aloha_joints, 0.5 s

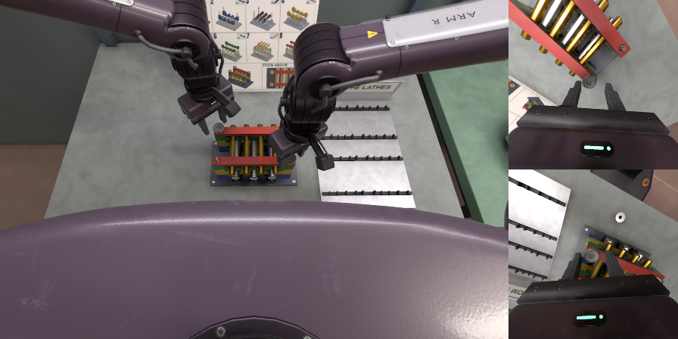R joints 99 30 -110 122 -73 -2 151, 357 -90 149, 0 0 -100, -48 88 0, 44. L joints 115 22 -130 108 -55 14 -149, 446 101 156, -1 0 -100, -63 77 0, 44. Torso joints 840. Base. Head 0 68. Camera 115 -1 670, 37 0 -93, 0 -100 0
[2.010, 0.382, -2.267, 1.881, -0.957, 0.238, -2.597, 0.40, 1.732, 0.529, -1.928, 2.130, -1.266, -0.027, 2.640, 0.40, 0.840, 0.000, 0.000, 0.000, -0.001, 1.185]

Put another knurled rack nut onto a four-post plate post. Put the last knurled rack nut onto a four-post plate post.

[1.960, 0.805, -2.224, 2.143, -1.117, 0.029, -2.064, 0.40, 1.805, 0.450, -1.976, 2.213, -1.205, -0.006, 1.839, 0.40, 0.841, 0.000, 0.000, 0.000, -0.001, 1.185]
